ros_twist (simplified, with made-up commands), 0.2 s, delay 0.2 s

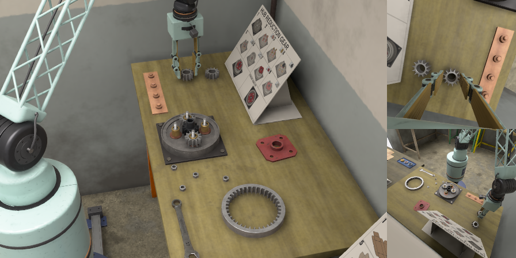R 566 -583 844, 0 0 -100, -11 99 0, 55. Camera -1043 -289 1938, 74 -15 -65, -21 -98 -1

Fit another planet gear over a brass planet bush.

twist: {linear: {x: -0.087, y: -0.001, z: 0.183}, angular: {x: -0.02, y: -0.02, z: 0.34}}
gripper: {position: 0.051}
